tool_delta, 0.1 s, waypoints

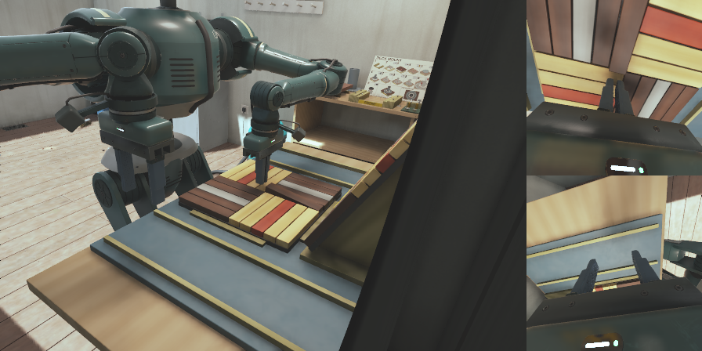R -179 262 470, 1 100 1, -84 0 54, 60. L 18 370 755, 0 100 1, -54 1 -84, 6. Base. Camera 436, 3 43 90, 100 -6 0

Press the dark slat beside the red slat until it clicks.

R500500500500500500500 L500500499500500500502 B500500500
